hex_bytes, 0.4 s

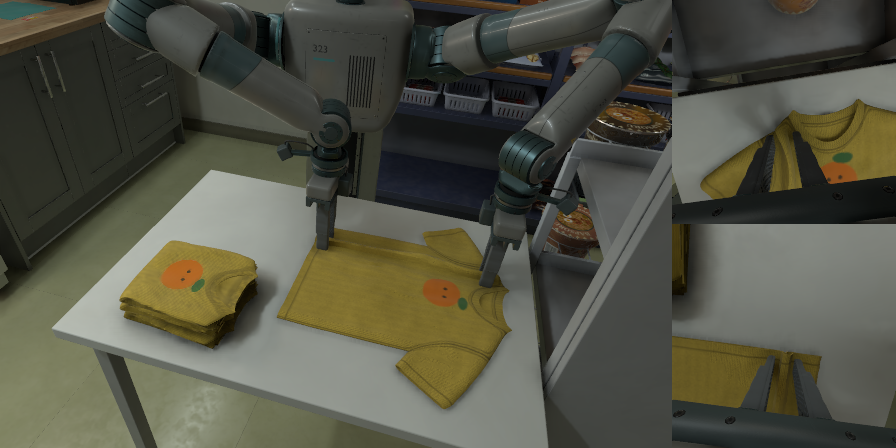R 9 597 736, 0 100 0, 28 0 96, 29. L 327 598 644, 0 100 0, -27 0 -96, 29. Base. Camera 612, 3 60 80, 100 -5 0

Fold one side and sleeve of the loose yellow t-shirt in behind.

8068068007FA806803D3B7FF80380C800800800D37800800800
